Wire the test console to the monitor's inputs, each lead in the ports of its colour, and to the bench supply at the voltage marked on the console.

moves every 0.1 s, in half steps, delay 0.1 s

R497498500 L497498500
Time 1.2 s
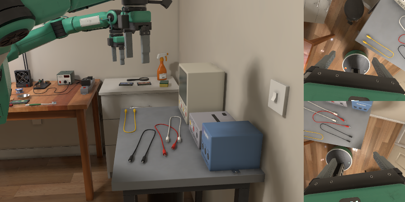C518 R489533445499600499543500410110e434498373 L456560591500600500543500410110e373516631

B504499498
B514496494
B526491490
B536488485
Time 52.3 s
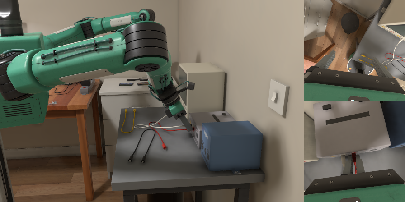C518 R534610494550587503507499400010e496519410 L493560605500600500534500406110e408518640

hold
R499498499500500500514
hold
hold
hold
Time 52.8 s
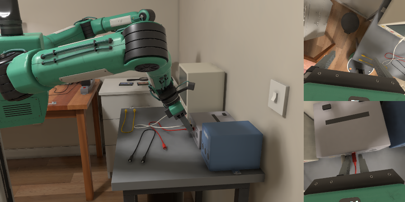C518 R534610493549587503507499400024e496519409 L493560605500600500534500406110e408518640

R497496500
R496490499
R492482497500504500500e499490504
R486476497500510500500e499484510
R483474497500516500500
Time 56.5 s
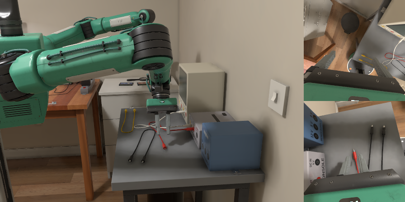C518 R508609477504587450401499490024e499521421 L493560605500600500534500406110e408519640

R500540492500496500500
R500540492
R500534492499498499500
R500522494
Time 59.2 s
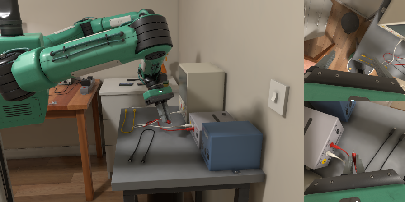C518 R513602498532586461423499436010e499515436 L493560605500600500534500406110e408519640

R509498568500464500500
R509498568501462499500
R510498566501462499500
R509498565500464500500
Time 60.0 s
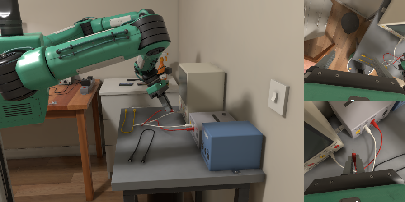C518 R517602528548586484470499405010e498516453 L493560605500600500534500406110e408518640

R510520521500462500500
R510524510503466500500
R508522503503470500500
R504518501500476500500
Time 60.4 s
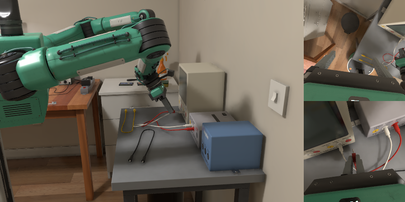C518 R519607533550586498497500400010e499519450 L493560605500600500534500406110e408518640

R503512500500484500500
R503506500500492500500
hold
hold
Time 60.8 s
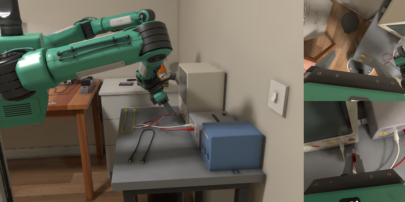C518 R520610533550586503507499400010e500520449 L493560605500600500534500406110e408518640

hold
R511498497
R524498499
R530498499
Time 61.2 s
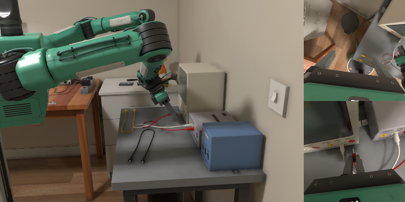C518 R523610533550587503507499400010e500520448 L493560605500600500534500406110e408518640

R528496500
R525496500
R521498499
R521498499501500499500
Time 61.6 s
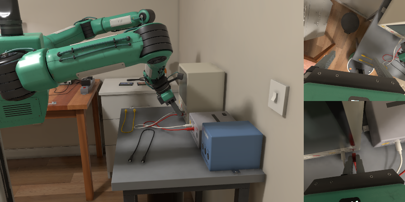C518 R529610534550587503507499400010e500521448 L493560605500600500534500406110e408518640

R524496499
R524494499
R527492499
R524492499
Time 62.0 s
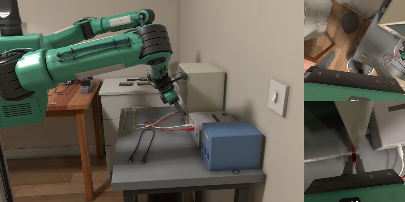C518 R531610534548588503508499400010e500522448 L492560605500600500534500406110e408518640

hold
R513496499
R503498497
R499498496
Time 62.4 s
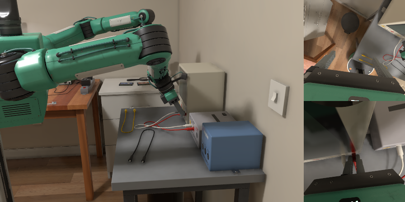C518 R531610534549587503507500400010e500522448 L493560605500600500534500406110e408518640

R496498496
R497498497
hold
hold
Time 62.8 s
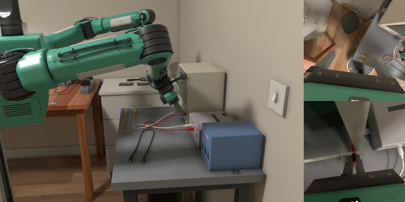C518 R531610534550586504507500400010e500522448 L493560605500600500534500406110e408518640

hold
R499498496500500500514
hold
hold
R499498499
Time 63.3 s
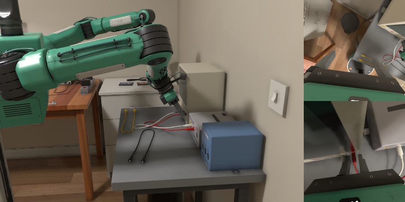C518 R531610534550586503507500400024e500522447 L493560605500600500534500406110e408518640

R497494500
R493486499500498500500
R483476497500494500500
R473468499500488500500
R463466503500480500500
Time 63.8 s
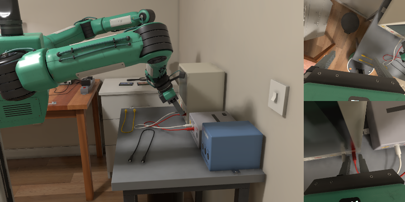C518 R528606534550586505511500401024e500519446 L493560605500600500534500406110e408518640

R453472507500472500500
R449482514500466500500e496482490
R449490523500464500500
R449496531500464500500
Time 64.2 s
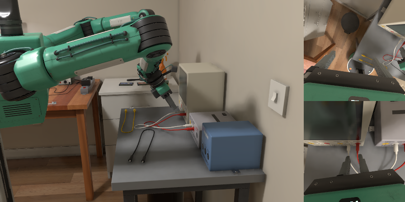C518 R518601537548586516533500405024e499515443 L493560605500600500534500406110e408519640

R448498535500464500500
R448500535500464500500
R448500535500466500500
R446498534500466500500
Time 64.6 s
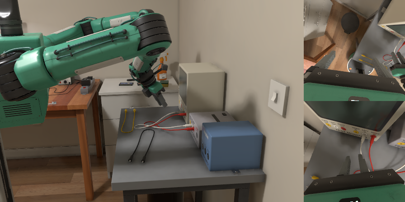C518 R507601544542586528557499418024e499515446 L493560605500600500534500406110e408519640

R446498534500464500500
R446500534500464500500
R446500534501464501500
R446500534501464501500
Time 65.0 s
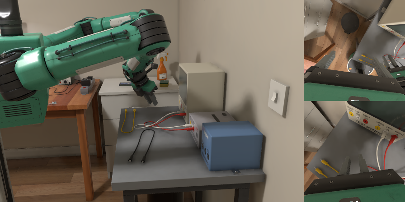C518 R495602552532586538577499436024e498515449 L493560605500600500534500406110e408518640

R446500531500464500500e497498523
R446500531500464500500
R445498533500464500500
R445500533500464500500
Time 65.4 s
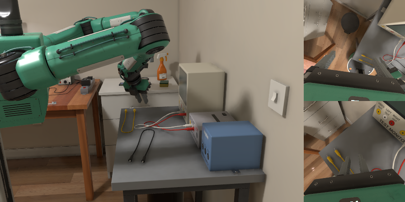C518 R484602560520587546592500460024e498515455 L493560605500600500534500406110e408518640

R446500531500466500500
R448504530500466500500
R448508530501464501500
R452514526501466501500
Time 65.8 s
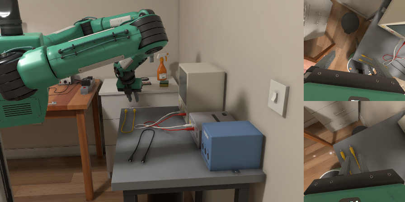C518 R472603567507587549599500486024e497517461 L493560605500600500534500406110e408518640

R459516521500470500500
R469516514500478500500
R479512510500484500500
R489506503
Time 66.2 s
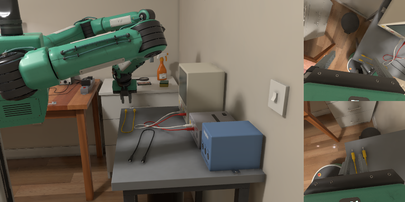C518 R464607572497587550600500506024e496520466 L493560605500600500534500406110e408518640

R496500499500498500500
R497498497
hold
hold
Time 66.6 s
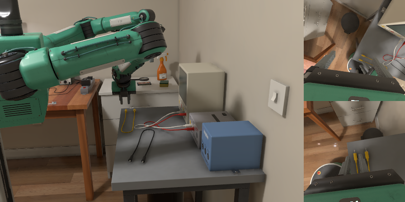C518 R463607572495587549600500509024e496520466 L493560605500600500534500406110e408518640

R499508499
R499520499
R500534500500502500500e500520511
R500542503e500526514
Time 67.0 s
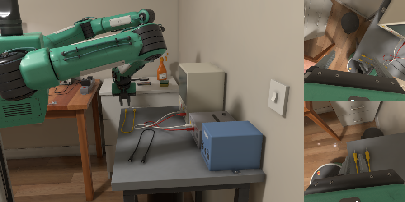C518 R463612573496587549600500508024e496523467 L493560605500600500534500406110e408519640

R499540504e501530513
R499532501e501526510
R499518499501502499500e501516504
R499508499e501512501
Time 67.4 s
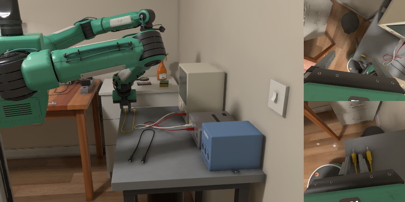C518 R463618573496587550600500507024e496528470 L493560605500600500534500406110e408518640

R499506499500500500500e500506503
hold
hold
hold
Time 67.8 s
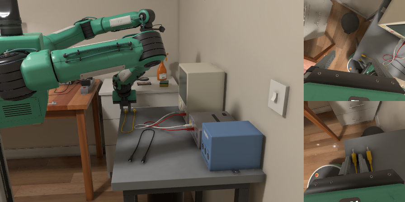C518 R463618573496586550600501507024e496528470 L493560605500600500534500406110e408518640

R499506499500500500476
hold
hold
hold
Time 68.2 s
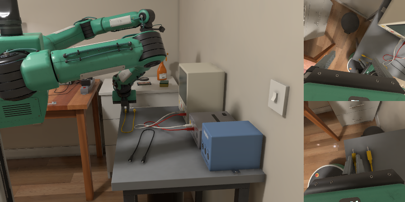C518 R463618573496586550600501507010e496528469 L493560605500600500534500406110e408519640

hold
R500504500
R500502497
R500492497500502500500
R503480494500504500500
R508460489500510500500
R514446480500518500500
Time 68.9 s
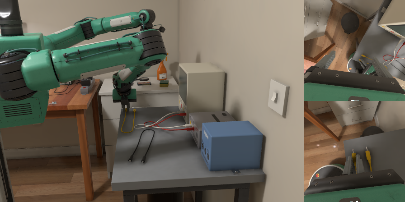C518 R464614573498587550600501503010e497525468 L493560605500600500534500406110e408518640

R523442472501526499500
R528446463501532499500
R538458453500534500500
R545472446500534500500
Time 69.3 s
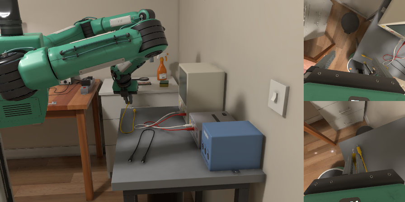C518 R471603565510586549598500480010e497517459 L493560605500600500534500406110e408518640

R551486441500534500500e506486449
R554494435500534500500
R552498433500534500500
R555500433499536499500
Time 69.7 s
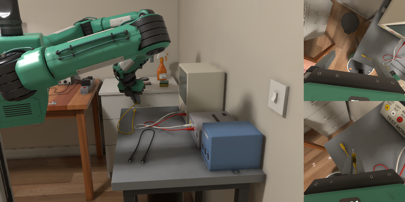C518 R483602552522586546590501456010e499515447 L493560605500600500534500406110e408519640

R555500433499536499500
R554498432500534500500
R554498432500534500500e499498451
R554500432500536500500e497496455
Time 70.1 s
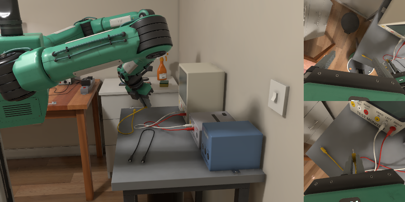C518 R495602537533586538574500433010e499515435 L493560605500600500534500406110e408519640

R552498433500536500500
R554498432500536500500
R554498432500534500500
R551500432499534499500
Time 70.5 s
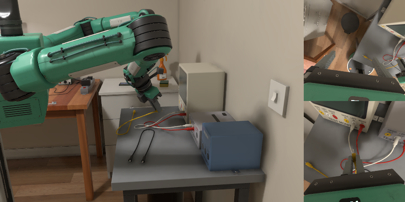C518 R507602523542586527554501416010e498516424 L493560605500600500534500406110e408519640

R549502436499536499500
R545506443500536500500e497502480
R537514458499534501500e501506496
R528520472500534500500e506514511
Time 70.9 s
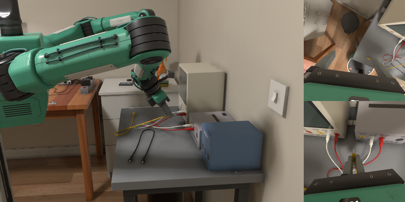C518 R518604511548587515529500404010e498517419 L493560605500600500534500406110e408518640

R520524486500532500500e509520523
R513524496500526500500
R506518497500518500500
R503510497500510500500
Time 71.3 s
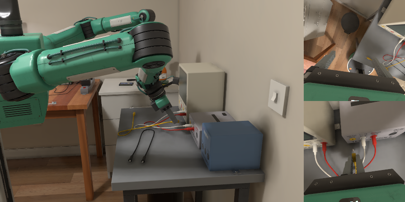C518 R521609509550587504509500400010e499520423 L493560605500600500534500406110e408519640

R500504500500504500500
hold
R499498499
hold
R500498497
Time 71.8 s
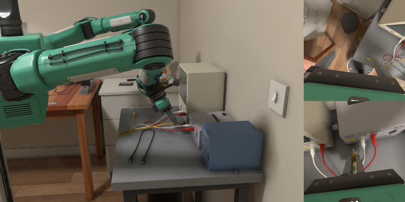C518 R522610509550587503508500400010e499521423 L493560605500600500534500406110e408519640

R511498500
R524498501
R530498501501502499500
R531498500
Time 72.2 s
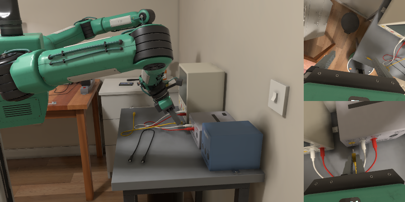C518 R526610510550587503507500400010e499521424 L493560605500600500534500406110e408519640

R527498499
R523496500
R520496500
R523496500499500499500
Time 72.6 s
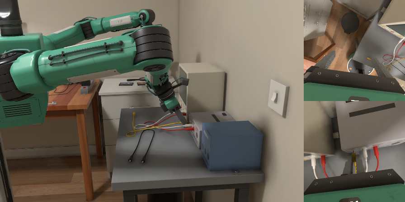C518 R531609510550587504507500400010e500522423 L493560605500600500534500406110e408519640

R524494499
R527494499
R524494499
hold
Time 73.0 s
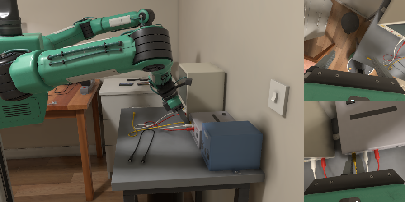C518 R533609510547588503508499400010e500522424 L492560605500600500534500406110e408519640

R513496499
R503498497
R497498497
R496498496
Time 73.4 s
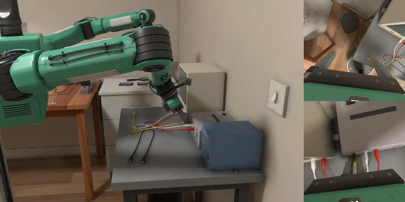C518 R533610510550587503507500400010e500522424 L493560605499600500534500406110e408519640

hold
R497498497
hold
hold
R497498497500500500514
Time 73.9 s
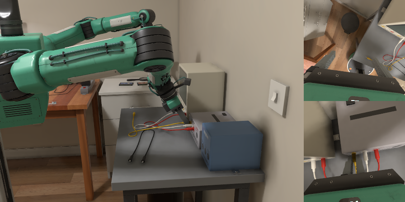C518 R533610510550586503507500400010e500522424 L493560605500600500534500406110e408519640

hold
hold
hold
R497496500
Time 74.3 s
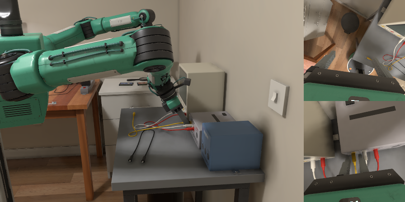C518 R532610510550586503507500400024e500522423 L493560605500600500534500406110e408519640

R494490500
R489480500500496500500
R477472500500490500500e494480492
R466468500500484500500
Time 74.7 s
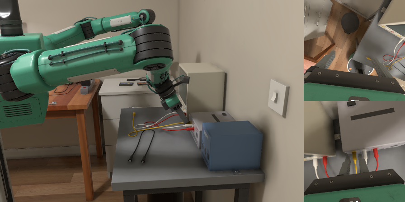C518 R530606510550587505511500401024e499520422 L493560605500600500534500406110e408519640

R458470509500476500500
R451476518500468500500
R449486531500464500500
R451494541500464500500
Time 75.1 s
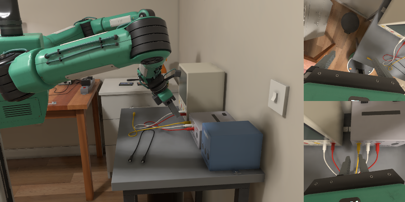C518 R520601514548586516533500406024e498516420 L493560605500600500534500406110e408519640

R451500547500464500500
R452500548500464500500
R452500548500464500500e504496527
R451500550501462501500e503496528
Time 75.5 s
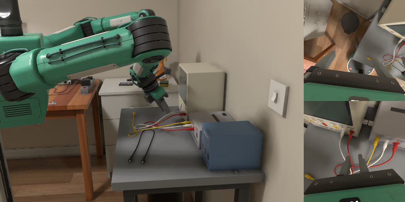C518 R509601525541587528558499418024e498516425 L493560605500600500534500406110e408518640

R451498550501462501500
R451500550500464500500
R452500548500464500500
R452500548500464500500
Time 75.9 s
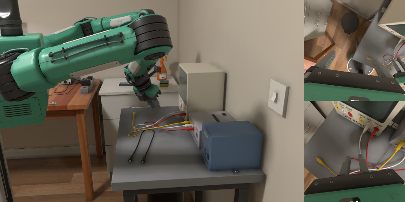C518 R499602536531587539578500438024e499516431 L493560605500600500534500406110e408519640

R451498547500464500500
R451498547500464500500
R451500547501464501500e500498540
R449502545501464501500
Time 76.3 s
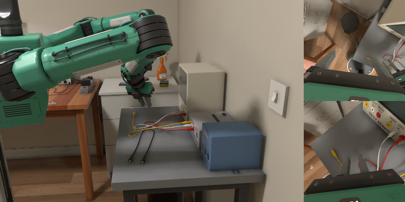C518 R488602547519587546592500462024e499515439 L493560605500600500534500406110e408518640

R451504544500462500500
R452510543500464500500
R459516535500468500500
R465518527500472500500
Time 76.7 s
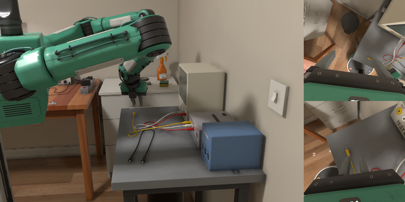C518 R478604556506587549599500488024e499517448 L493560605500600500534500406110e408518640

R475514517500480500500
R484508510500488500500
R492504503
hold
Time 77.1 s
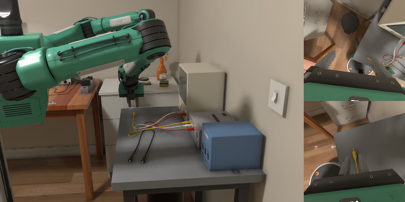C518 R474607559500587549600500499024e499519452 L493560605500600500534500406110e408518640

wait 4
R499498496
hold
hold
hold
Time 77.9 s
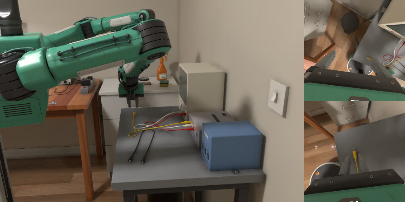C518 R474607559500587549600501498024e499519451 L493560605500600500534500406110e408518640

R499506501
R499516504501498501500
R499530507
R500540508501498499500
R499540510501496499500e501528521
